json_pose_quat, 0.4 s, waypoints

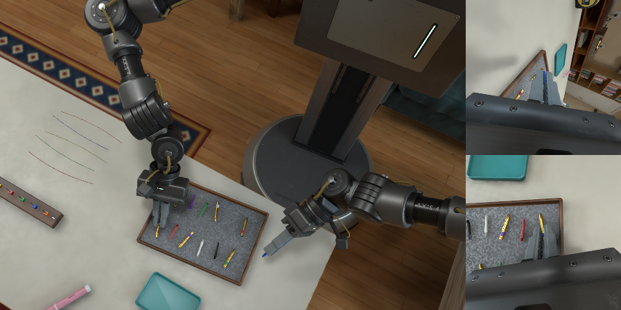R 591 -304 22, 58 13 -80, 22 -98 0, 6. L 555 -36 73, 72 -42 -56, 45 -34 83, 4. Camera 826 -57 1033, -42 -14 -90, -41 91 5
{"right": {"position": [0.591, -0.304, 0.022], "rotation": [0.035, -0.944, -0.106, -0.312], "gripper": 0.006}, "left": {"position": [0.555, -0.036, 0.073], "rotation": [0.401, 0.779, 0.414, 0.246], "gripper": 0.004}}

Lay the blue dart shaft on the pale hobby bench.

{"right": {"gripper": 0.000}, "left": {"position": [0.556, -0.017, 0.063], "rotation": [0.227, 0.883, -0.006, 0.411], "gripper": 0.000}}
